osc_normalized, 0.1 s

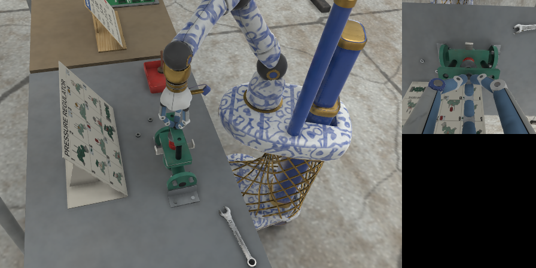R 353 355 241, 0 0 -100, 7 100 0, 6, tips 0 -12 146, 9 6 146, -9 6 146. Base. Camera 221 1095 1063, 4 -65 -76, -99 -14 7

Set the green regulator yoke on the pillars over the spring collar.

[0.002, 0.004, -0.011, 0.000, 0.000, 0.000, 1.00, 0.000, 0.000, 0.000, 0.000, 0.000, 0.000, 0.000, 0.000, 0.000, 0.000, 0.000, 0.000]
